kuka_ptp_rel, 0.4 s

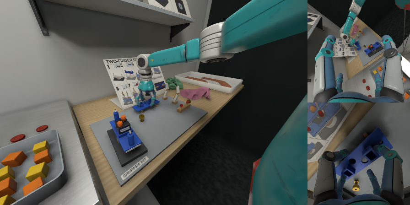R joints 57 47 -61 58 -102 78 19, 557 -378 910, -1 2 -100, -100 0 1, 65, tips 0 -40 123, 52 0 123, 0 39 123, -51 0 123. L joints 51 42 -16 111 -75 77 -114, 419 92 1265, 1 -89 -46, -100 -1 0, 126, tips 0 73 123, 73 0 123, 0 -73 123, -73 0 123. Torso joints 559. Base. Head -42 28. Camera 144 -61 1181, 66 -59 -47, -67 -74 0

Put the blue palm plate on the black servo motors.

R: PTP_REL {A1 0.75, A2 1.40, A3 0.37, A4 1.99, A5 0.53, A6 1.49, A7 0.82}
R: GRIP(66.3)
R: SET_index({index_x -8.5, index_y 0.0, index_z -2.7})
R: SET_ring({ring_x 8.2, ring_y 0.0, ring_z -2.9})
